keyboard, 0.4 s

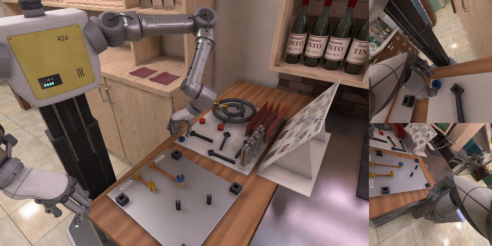R -290 455 312, 0 100 -1, 100 0 3, 38, tips 14 24 134, 25 78 135, 6 78 135, -11 78 131. L -44 628 813, -1 100 0, 98 1 -18, 37, tips 14 -24 134, 26 -77 136, 7 -78 135, -11 -43 71. Base. Camera 676, -3 58 82, 100 5 0

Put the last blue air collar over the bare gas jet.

L> f6 s1 l1 x1
